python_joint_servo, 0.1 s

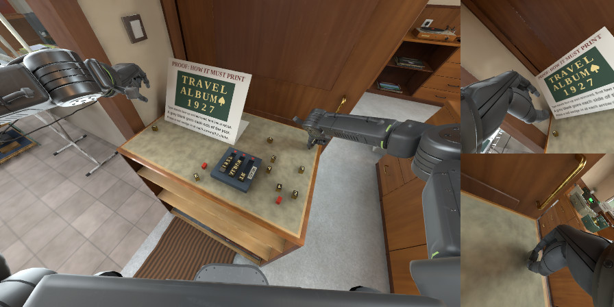R joints 92 41 -117 76 58 -71 106, 625 -342 34, 1 0 -100, 54 -84 0, 9, tips 13 23 104, 13 53 105, 5 36 61, -9 34 54, -18 33 49. L joints 128 72 -113 127 49 -58 69, 541 267 315, 47 -1 -88, -88 0 -47, 20, tips 12 -17 105, 12 -61 106, 5 -37 62, -8 -34 55, -18 -33 50. Torso joints 731. Base. Camera 131 4 538, 64 3 -76, 5 -100 0
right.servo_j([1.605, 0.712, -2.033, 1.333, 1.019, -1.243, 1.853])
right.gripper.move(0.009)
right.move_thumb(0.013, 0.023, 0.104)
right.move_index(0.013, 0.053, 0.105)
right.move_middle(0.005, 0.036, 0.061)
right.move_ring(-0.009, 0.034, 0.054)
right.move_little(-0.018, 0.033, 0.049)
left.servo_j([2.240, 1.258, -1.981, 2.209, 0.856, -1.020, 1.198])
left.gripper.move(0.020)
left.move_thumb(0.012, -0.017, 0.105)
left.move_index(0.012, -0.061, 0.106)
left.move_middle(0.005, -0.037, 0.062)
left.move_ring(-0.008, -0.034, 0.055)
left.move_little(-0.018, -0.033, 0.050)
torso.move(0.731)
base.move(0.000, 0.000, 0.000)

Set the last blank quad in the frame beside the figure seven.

right.servo_j([1.622, 0.720, -2.027, 1.346, 1.026, -1.259, 1.844])
right.gripper.move(0.000)
right.move_thumb(0.014, 0.038, 0.099)
right.move_index(0.015, 0.041, 0.101)
right.move_middle(0.005, 0.036, 0.058)
right.move_ring(-0.009, 0.034, 0.052)
right.move_little(-0.018, 0.033, 0.048)
left.gripper.move(0.019)
left.move_index(0.012, -0.061, 0.105)
